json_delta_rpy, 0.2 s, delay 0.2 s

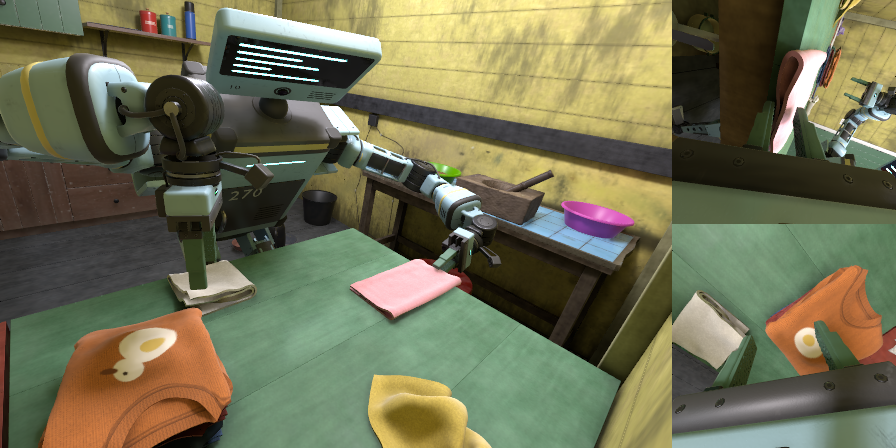R 489 -302 942, 9 1 -100, 86 -50 7, 69. L 548 267 786, 0 -94 -33, -1 -33 94, 24. Base. Camera 888 -439 1203, -66 63 -41, 65 75 12

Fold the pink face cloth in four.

{"left": {"position": {"x": -0.4, "y": -1.0, "z": 1.7}, "rotation": {"roll": -0.2, "pitch": 0.1, "yaw": 0.1}, "grip": 0.13}}
